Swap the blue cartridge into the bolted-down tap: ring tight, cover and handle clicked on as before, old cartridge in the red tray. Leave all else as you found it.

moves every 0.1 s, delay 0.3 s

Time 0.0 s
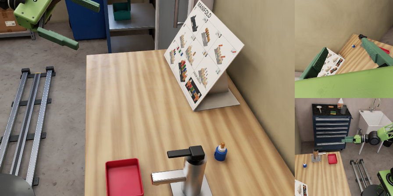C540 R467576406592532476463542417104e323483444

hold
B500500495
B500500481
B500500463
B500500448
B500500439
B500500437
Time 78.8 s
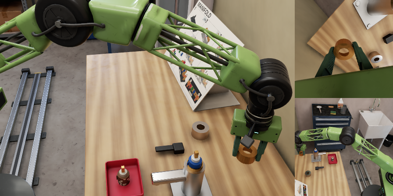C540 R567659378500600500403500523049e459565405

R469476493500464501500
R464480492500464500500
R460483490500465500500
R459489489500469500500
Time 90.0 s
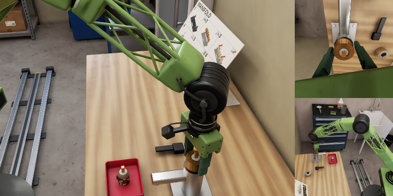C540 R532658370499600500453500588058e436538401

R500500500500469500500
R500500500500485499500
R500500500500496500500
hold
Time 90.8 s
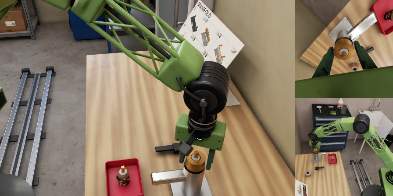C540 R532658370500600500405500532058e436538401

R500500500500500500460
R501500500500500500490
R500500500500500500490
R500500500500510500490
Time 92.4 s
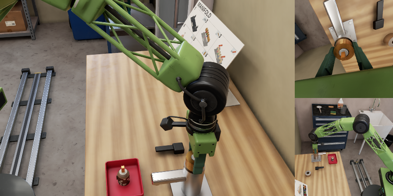C540 R531658370500600500501500600048e436538401

R500500500500541500500
R500500500500541500500
R500500500500541500500
R500500500500540500500
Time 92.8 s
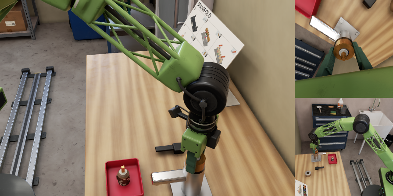C540 R531658370500600500559500581048e436538401

R500500500500540500500
R500500500500541500500
R500500500500537500500
R500499500500526500500
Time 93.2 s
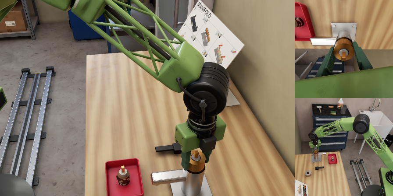C540 R531658370500600500595500532048e436538401

R500499500500517500500
R500499500500514500500
R500499500500514500500
R500499500500514500500
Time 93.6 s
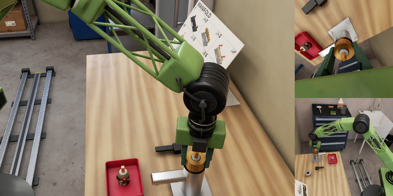C540 R531658370500600500598500481048e436538401

R500499500500513500500
R500499500500513500500
R500499500500514500500
R500499500500514500500
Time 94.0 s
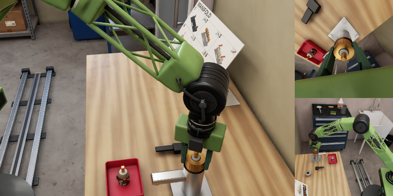C540 R531658370500600501592500461048e436538401

R500499500500513500500
R500499500500513500500
R500499500500514500500
R500499500500514500500
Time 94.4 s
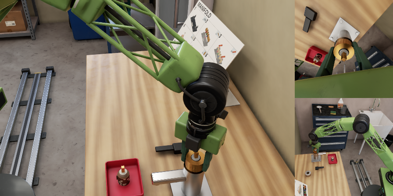C540 R531658370500600501582500443048e436538401

R500499500500515500500
R500499500500523500500
R500499500500534500500
R500499500500540500500
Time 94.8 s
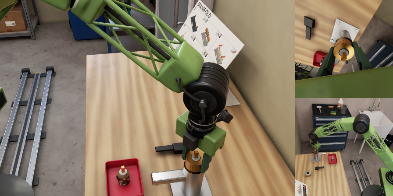C540 R531658370500600501569500427048e436538401

R500499500500541500500
R500499500500537500500
R500499500500522500500
hold
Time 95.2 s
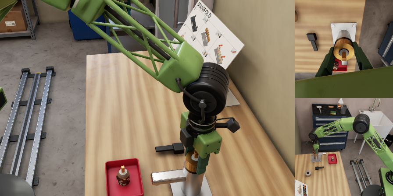C540 R531658370500600500529500404048e436538401

hold
hold
hold
hold
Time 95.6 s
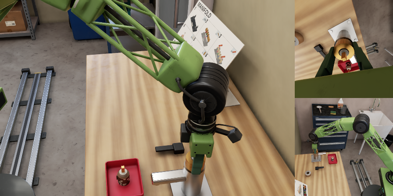C540 R531658370500600500495500400048e436538401

hold
R500498500
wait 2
R500498500500500500510
R500498500500500500509
R500499500
hold
R500501500500496500500
R500500500500482500500
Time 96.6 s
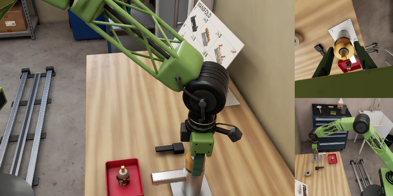C540 R531658370500600500494500400058e436538401

R500500500500467500500
R500500500500460500500
R500500500500459500500
R500500500500459500500
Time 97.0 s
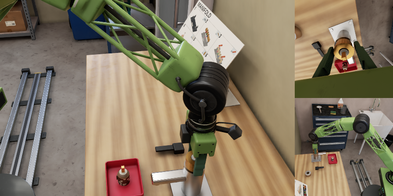C540 R532658370500600500513500401058e436538401

R500500500500459500500
R500499500500459500500
R500499500500459500500
R500500500500459500500
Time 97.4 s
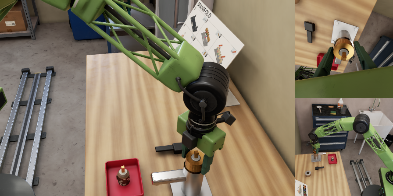C540 R532658370500600500568500427058e436538401

R500500500500460500500
R500500500500460500500
R500500500500459500500
R500500500500459500500
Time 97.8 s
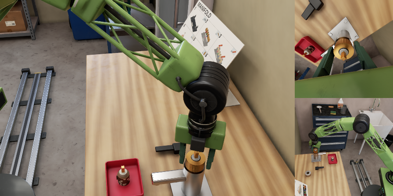C540 R532658370500600500598500480058e436538401

R500500500500459500500
R500499500500459500500
R500500500500459500500
R500500500500459500500
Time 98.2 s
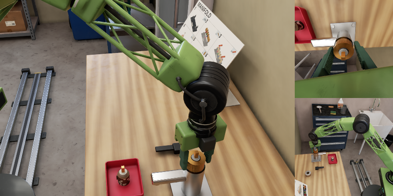C540 R532658370500600500592500540058e436538401

R500500500500460500500
R500500500500460500500
R500500500499459500500
R500499500499459500500
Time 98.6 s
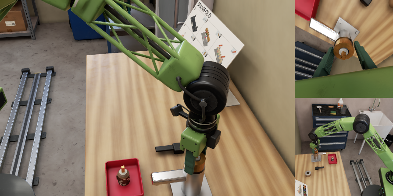C540 R532658370500600500552500586058e436538401

R500499500500459500500
R500500499500459500500
R500500500500459500500
R500500501500459500500
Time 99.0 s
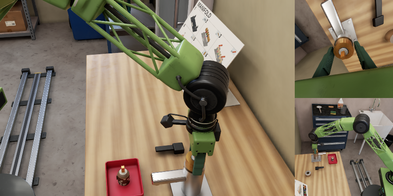C540 R532657370500600500493500600058e436538402

R500500500500459500500
R500500500500460500500
R500499500500460500500
R500499500500465500500
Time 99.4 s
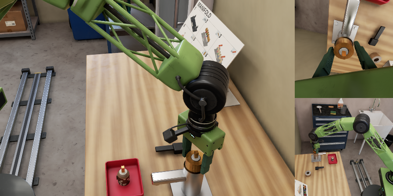C540 R532657370500600500436500577058e436537402

R500500500500481500500
hold
hold
hold
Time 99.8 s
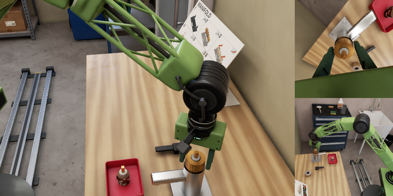C540 R532657370500600500406500534058e435537401

hold
hold
R500501500
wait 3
R500500500500500500460
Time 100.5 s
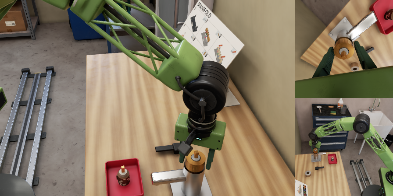C540 R531658370500600500406500533058e436537401

R500500500500500500460
R500500500500500500460
R500500500500500500490
R500500500500500500490
R500500500500500500490
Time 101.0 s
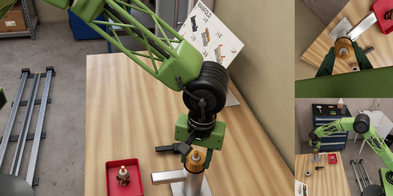C540 R531658370500600500406500533049e436537401

R500500500500506500500
R500500500500522500500
R500500500500535500500
R500500500500540500500
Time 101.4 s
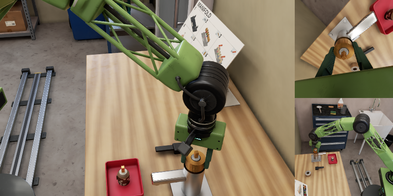C540 R531658370500600500406500534048e436537401

R500500500500541500500
R500500500500541500500
R500500500500541500500
R500500500500541500500
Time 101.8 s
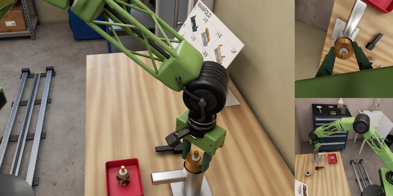C540 R531658370500600500435500576048e436538401

R500500500500541500500
R500500500500541500500
R500500500500541500500
R500500500500541500500
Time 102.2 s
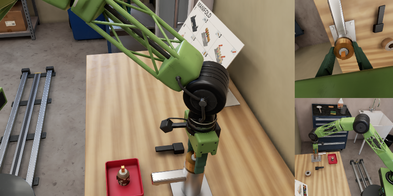C540 R531658370500600500491500600048e436538402

R500500500500541500500
R500500500500541500500
R500500500500540500500
R500500500500540500500
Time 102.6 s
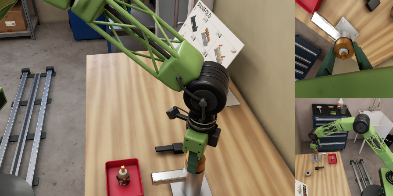C540 R531658370500600500550500587048e436538402

R500500500500541500500
R501500500500541499500
R501500500500541499500
R501500500500539499500
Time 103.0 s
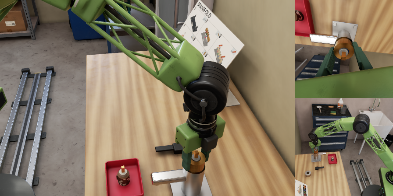C540 R531658370500600500591500542048e436538401

R501500500500529499500
R501500500500518499500
R501500500500514499500
R501500500500513499500
